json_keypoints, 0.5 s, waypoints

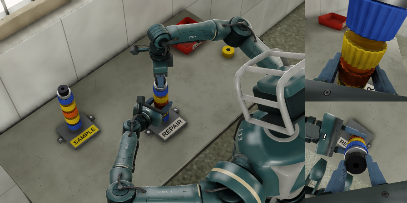R 482 -2 261, 0 0 -100, 65 -76 0, 37. L 483 -11 125, 9 -96 -26, -99 -10 1, 55. Base. Camera -141 746 1375, 41 -46 -79, -78 -62 -4
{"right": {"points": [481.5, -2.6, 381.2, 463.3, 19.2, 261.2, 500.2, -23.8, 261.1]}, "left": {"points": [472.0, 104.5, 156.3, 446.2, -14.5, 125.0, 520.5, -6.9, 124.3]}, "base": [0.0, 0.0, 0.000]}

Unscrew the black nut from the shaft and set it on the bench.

{"right": {"points": [482.7, -3.0, 384.9, 460.5, 22.4, 264.8, 504.4, -29.0, 264.9]}, "left": {"points": [472.8, 105.2, 156.4, 452.2, -13.3, 125.0, 516.9, -6.5, 124.3]}, "base": [-0.1, -0.2, 0.000]}
